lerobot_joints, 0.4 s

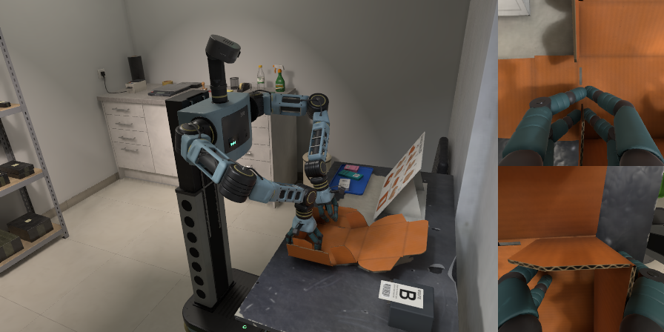R joints 76 28 -111 93 -105 63 71, 425 -92 17, 0 1 -100, -100 0 0, 91, tips 18 -53 131, 19 54 131, -19 54 131, -19 -52 131. L joints 90 25 -126 101 -121 54 4, 471 94 43, 32 1 -95, 3 -100 0, 0, tips 18 11 132, 19 0 126, -19 -5 128, -19 9 131. Torso joints 720. Base. Camera 829 -1134 856, -47 78 -41, 87 48 -7
{"right_j1.pos": 76.4, "right_j2.pos": 27.7, "right_j3.pos": -111.4, "right_j4.pos": 93.2, "right_j5.pos": -104.6, "right_j6.pos": 63.2, "right_j7.pos": 70.9, "right_grip.pos": 82, "right_thumb_x.pos": 18.4, "right_thumb_y.pos": -53.2, "right_thumb_z.pos": 131.1, "right_index_x.pos": 18.6, "right_index_y.pos": 54.1, "right_index_z.pos": 131.1, "right_middle_x.pos": -18.6, "right_middle_y.pos": 53.6, "right_middle_z.pos": 131.3, "right_ring_x.pos": -18.6, "right_ring_y.pos": -51.5, "right_ring_z.pos": 131.3, "left_j1.pos": 89.6, "left_j2.pos": 24.5, "left_j3.pos": -125.9, "left_j4.pos": 100.9, "left_j5.pos": -120.9, "left_j6.pos": 53.7, "left_j7.pos": 4.0, "left_grip.pos": 0, "left_thumb_x.pos": 18.2, "left_thumb_y.pos": 10.8, "left_thumb_z.pos": 131.6, "left_index_x.pos": 18.6, "left_index_y.pos": -0.4, "left_index_z.pos": 125.9, "left_middle_x.pos": -18.6, "left_middle_y.pos": -5.4, "left_middle_z.pos": 128.0, "left_ring_x.pos": -18.6, "left_ring_y.pos": 8.7, "left_ring_z.pos": 131.3, "t1.pos": 720.1, "forward.pos": 0.0, "left.pos": 0.0, "turn_left.pos": 0.0}

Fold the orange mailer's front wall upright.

{"right_j1.pos": 76.1, "right_j2.pos": 27.4, "right_j3.pos": -110.9, "right_j4.pos": 91.6, "right_j5.pos": -102.2, "right_j6.pos": 64.1, "right_j7.pos": 68.9, "right_grip.pos": 83, "right_thumb_x.pos": 18.4, "right_thumb_y.pos": -55.2, "right_thumb_z.pos": 131.7, "right_index_x.pos": 18.6, "right_index_y.pos": 54.2, "right_index_z.pos": 131.1, "right_middle_x.pos": -18.6, "right_middle_y.pos": 52.5, "right_middle_z.pos": 131.7, "right_ring_x.pos": -18.6, "right_ring_y.pos": -53.1, "right_ring_z.pos": 131.5, "left_j1.pos": 89.5, "left_j2.pos": 24.4, "left_j3.pos": -125.9, "left_j4.pos": 100.5, "left_j5.pos": -120.7, "left_j6.pos": 53.6, "left_j7.pos": 3.7, "left_grip.pos": 0, "left_thumb_x.pos": 18.2, "left_thumb_y.pos": 7.5, "left_thumb_z.pos": 130.3, "left_index_x.pos": 18.6, "left_index_y.pos": 1.2, "left_index_z.pos": 125.3, "left_middle_x.pos": -18.6, "left_middle_y.pos": 6.9, "left_middle_z.pos": 121.4, "left_ring_x.pos": -18.6, "left_ring_y.pos": -9.3, "left_ring_z.pos": 122.3, "t1.pos": 719.3, "forward.pos": 0.1, "left.pos": 0.0, "turn_left.pos": 0.0}
